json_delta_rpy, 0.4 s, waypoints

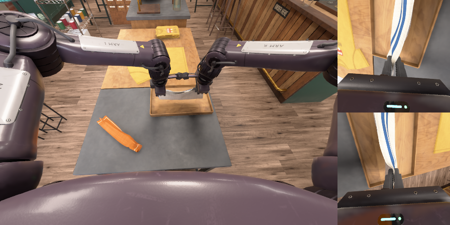R 597 -155 142, 35 3 -94, 93 7 35, 3. L 584 43 142, 35 3 -93, -93 -7 -36, 10. Base. Head 0 57. Camera 127 -1 645, 54 0 -84, 0 -100 0

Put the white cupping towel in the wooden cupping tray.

{"right": {"position": {"x": 47.7, "y": -19.9, "z": -30.5}, "rotation": {"roll": 1.1, "pitch": -13.0, "yaw": -1.1}, "grip": 0.00}, "left": {"position": {"x": 50.6, "y": -19.3, "z": -29.9}, "rotation": {"roll": 0.9, "pitch": -13.3, "yaw": -1.0}, "grip": 0.06}, "head": {"pan": -0.5, "tilt": 0.0}}
